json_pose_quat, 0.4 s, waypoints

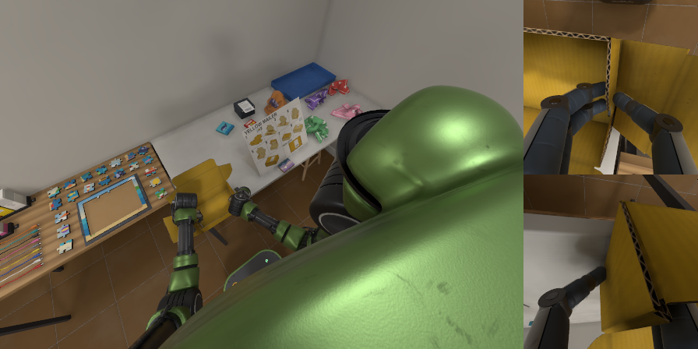R 483 -152 24, 49 16 -86, -24 97 4, 5, tips 0 -12 145, 12 13 145, -12 7 143. L 479 76 48, 6 -18 -98, 2 98 -17, 4, tips 0 11 144, 12 -11 146, -12 -10 146. Base. Camera 86 -40 925, 41 -30 -86, -59 -80 0
{"right": {"position": [0.483, -0.152, 0.024], "rotation": [0.260, -0.109, 0.958, 0.053], "gripper": 0.005, "thumb": [0.000, -0.012, 0.145], "index": [0.012, 0.013, 0.145], "middle": [-0.012, 0.007, 0.143]}, "left": {"position": [0.479, 0.076, 0.048], "rotation": [0.032, 0.009, 0.996, -0.088], "gripper": 0.004, "thumb": [0.000, 0.011, 0.144], "index": [0.012, -0.011, 0.146], "middle": [-0.012, -0.010, 0.146]}, "base": [0.000, 0.000, 0.000]}

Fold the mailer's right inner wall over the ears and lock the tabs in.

{"right": {"position": [0.484, -0.152, 0.022], "rotation": [0.264, -0.109, 0.957, 0.051], "gripper": 0.000, "thumb": [0.000, 0.008, 0.135], "index": [0.012, 0.011, 0.146], "middle": [-0.012, -0.014, 0.129]}, "left": {"position": [0.513, 0.072, 0.054], "rotation": [0.120, 0.017, 0.989, -0.086], "gripper": 0.025, "thumb": [0.000, 0.022, 0.145], "index": [0.012, -0.021, 0.146], "middle": [-0.012, -0.021, 0.147]}}
